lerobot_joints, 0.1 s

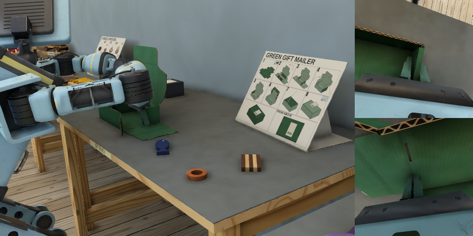R joints 134 33 -96 108 -100 82 -103, 549 -116 17, 29 0 -96, 1 100 1, 2. L joints 132 25 -97 85 119 -104 62, 484 132 30, -47 7 -88, 2 100 7, 14. Torso joints 259. Base. Camera -156 -1509 473, 50 82 -28, 84 -54 -6
{"right_j1.pos": 133.5, "right_j2.pos": 32.6, "right_j3.pos": -95.6, "right_j4.pos": 108.1, "right_j5.pos": -100.5, "right_j6.pos": 82.2, "right_j7.pos": -103.0, "right_grip.pos": 2, "left_j1.pos": 132.5, "left_j2.pos": 24.8, "left_j3.pos": -96.8, "left_j4.pos": 84.6, "left_j5.pos": 118.6, "left_j6.pos": -104.5, "left_j7.pos": 61.5, "left_grip.pos": 12, "t1.pos": 258.7, "forward.pos": 0.0, "left.pos": 0.0, "turn_left.pos": 0.0}

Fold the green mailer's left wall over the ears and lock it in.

{"right_j1.pos": 132.0, "right_j2.pos": 32.5, "right_j3.pos": -96.4, "right_j4.pos": 107.1, "right_j5.pos": -100.6, "right_j6.pos": 81.0, "right_j7.pos": -103.4, "right_grip.pos": 0, "left_j1.pos": 132.2, "left_j2.pos": 23.7, "left_j3.pos": -97.1, "left_j4.pos": 82.0, "left_j5.pos": 120.3, "left_j6.pos": -106.7, "left_j7.pos": 62.0, "left_grip.pos": 10, "t1.pos": 258.3, "forward.pos": 0.0, "left.pos": 0.0, "turn_left.pos": 0.0}
